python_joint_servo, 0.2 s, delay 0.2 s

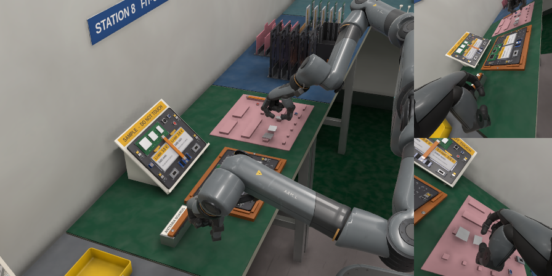R joints 66 77 -89 142 31 -79 109, 471 -157 59, 1 0 -100, 96 -27 1, 8, tips 17 29 107, 25 64 109, 6 43 75, -13 40 67. L joints -2 67 11 106 91 -74 -36, 501 428 76, 0 -1 -100, -70 71 -1, 9, tips 17 -28 107, 26 -64 109, 6 -44 74, -13 -40 66. Torso joints 587. Base. Camera 184 1219 869, 31 -79 -53, -94 -34 -5
right.servo_j([1.150, 1.336, -1.553, 2.482, 0.545, -1.387, 1.895])
right.gripper.move(0.008)
right.move_thumb(0.017, 0.029, 0.107)
right.move_index(0.025, 0.064, 0.109)
right.move_middle(0.006, 0.043, 0.075)
right.move_ring(-0.013, 0.040, 0.067)
left.servo_j([-0.037, 1.167, 0.197, 1.851, 1.595, -1.289, -0.623])
left.gripper.move(0.009)
left.move_thumb(0.017, -0.028, 0.107)
left.move_index(0.026, -0.064, 0.109)
left.move_middle(0.006, -0.044, 0.074)
left.move_ring(-0.013, -0.040, 0.066)
torso.move(0.587)
base.move(0.000, 0.000, 0.000)

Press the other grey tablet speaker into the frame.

right.servo_j([0.980, 1.722, -1.477, 2.494, 0.517, -1.054, 1.716])
right.move_ring(-0.013, 0.040, 0.066)
left.servo_j([-0.037, 1.167, 0.196, 1.851, 1.594, -1.288, -0.623])
left.gripper.move(0.010)
left.move_middle(0.006, -0.044, 0.075)
